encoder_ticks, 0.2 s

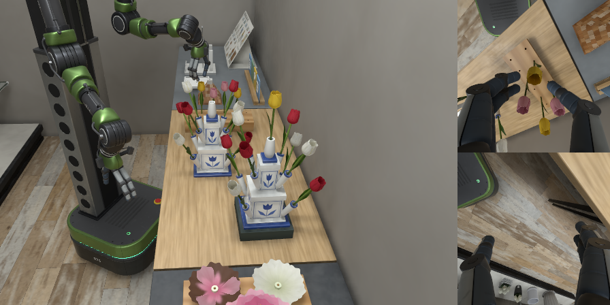R joints 26 8 66 -6 -106 -10, 407 -394 80, 12 -5 -99, 95 -27 13, 126, tips 0 -75 146, 12 74 147, -12 74 147. L joints -7 -15 116 -39 -95 -100, 380 250 240, 1 -3 -100, 20 98 -2, 43, tips 0 30 145, 12 -30 146, -12 -29 147. Torso joints 845. Base. Camera 1113 -1084 873, -33 75 -57, 91 41 2
2346,2138,2802,1974,841,1938,126,0,-75,146,12,74,147,-12,74,147,1970,1880,3370,1609,964,908,43,0,30,145,12,-30,146,-12,-29,147,845,0,0,2048

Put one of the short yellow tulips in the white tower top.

2346,2138,2802,1974,841,1938,126,0,-75,146,12,74,147,-12,74,147,1969,1882,3330,1611,993,932,43,0,31,145,12,-30,146,-12,-29,147,845,0,0,2048
